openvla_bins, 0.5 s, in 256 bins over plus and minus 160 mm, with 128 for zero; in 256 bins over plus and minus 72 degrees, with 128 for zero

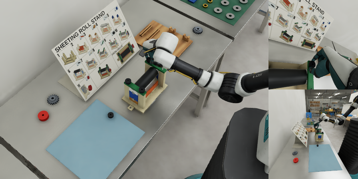R 68 -139 1419, 0 58 82, -47 -72 51, 10, tips 13 30 124, 15 64 125, 6 45 62, -10 42 56, -22 42 51. Base. Camera 1233, 0 -57 -82

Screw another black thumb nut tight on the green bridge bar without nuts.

128 128 128 128 148 157 0 130 128 128 128 128 128 128 128 128 128 128 128 128 128 128 128 128 128
